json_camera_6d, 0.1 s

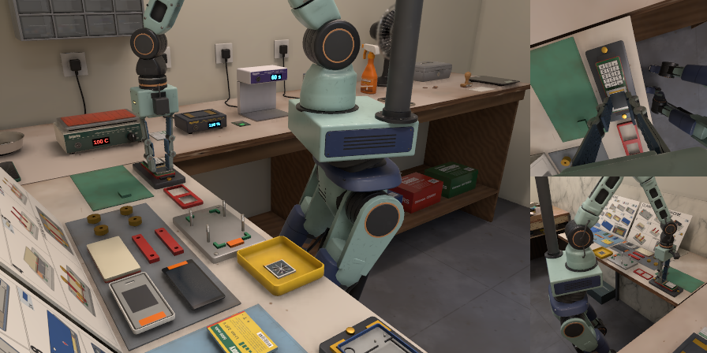R -258 -38 1067, 0 93 38, 84 -20 51, 30. Base. Camera 414, 0 -93 -38
{"arm": {"position": [-0.258, -0.038, 1.067], "rotation": [-0.547, -0.317, 0.774, 0.837, -0.205, 0.508], "gripper": 0.030}, "base": [0.000, 0.000, 0.000]}

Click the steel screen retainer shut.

{"arm": {"position": [-0.258, -0.039, 1.067], "rotation": [-0.548, -0.316, 0.775, 0.837, -0.204, 0.508], "gripper": 0.030}, "base": [0.000, 0.000, 0.000]}
